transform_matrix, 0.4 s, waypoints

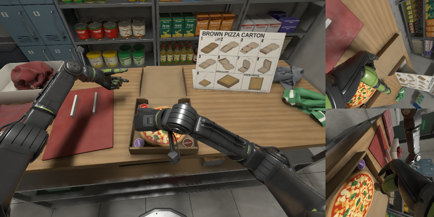R 430 57 105, 57 0 -82, 0 100 0, 12, tips 15 27 124, 15 66 125, 6 44 74, -10 40 66, -22 39 60. L 683 173 144, 21 -97 -8, -45 -17 88, 71, tips 15 12 123, 15 -104 124, 6 -44 74, -10 -40 66, -22 -39 59. Base. Head 0 49. Camera 102 1 577, 66 0 -75, 0 -100 0
right matrix: -0.820 -0.003 0.573 0.430 -0.003 1.000 0.002 0.057 -0.573 0.000 -0.820 0.105; gripper: 0.012; thumb: 0.015 0.027 0.124; index: 0.015 0.066 0.125; middle: 0.006 0.044 0.074; ring: -0.010 0.040 0.066; little: -0.022 0.039 0.060
left matrix: 0.870 -0.446 0.211 0.683 0.150 -0.168 -0.974 0.173 0.470 0.879 -0.079 0.144; gripper: 0.071; thumb: 0.015 0.012 0.123; index: 0.015 -0.104 0.124; middle: 0.006 -0.044 0.074; ring: -0.010 -0.040 0.066; little: -0.022 -0.039 0.059
base: 0.000 0.000 0.000
head: -0.002 0.850

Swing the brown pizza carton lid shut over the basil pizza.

right matrix: -0.820 -0.005 0.572 0.435 -0.004 1.000 0.003 0.124 -0.572 0.000 -0.820 0.085; index: 0.015 0.066 0.126; middle: 0.006 0.043 0.074; ring: -0.010 0.040 0.067; little: -0.021 0.039 0.060
left matrix: 0.870 -0.445 0.210 0.683 0.150 -0.168 -0.974 0.162 0.469 0.880 -0.079 0.105; gripper: 0.072; index: 0.015 -0.105 0.124; ring: -0.010 -0.040 0.065
head: 0.001 0.848
